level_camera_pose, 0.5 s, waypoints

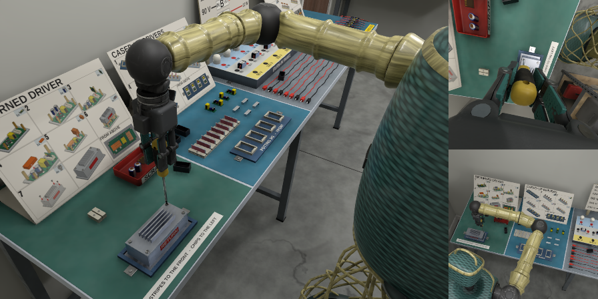R -133 516 616, 0 100 -1, 81 -1 -58, 31. Base. Camera 726, 2 62 78, 100 -3 0
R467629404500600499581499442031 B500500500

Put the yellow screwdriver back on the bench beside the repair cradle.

R467627404500600500579500439026
